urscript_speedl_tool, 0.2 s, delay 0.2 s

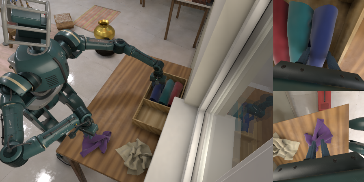R -199 954 486, 0 100 0, -92 0 38, 16. L 224 1054 943, 11 99 -5, -91 12 39, 52. Base. Camera 1102, 5 76 65, 100 -6 0

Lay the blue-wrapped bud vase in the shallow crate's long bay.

speedl(in_tool([0.000, 0.000, 0.000, 0.00, 0.00, 0.00]), a=5) # right
rq_move(218) # right
speedl(in_tool([-0.002, 0.003, 0.022, 0.00, 0.00, 0.00]), a=5) # left
rq_move(148) # left
set_base([0.000, 0.000, 0.00])
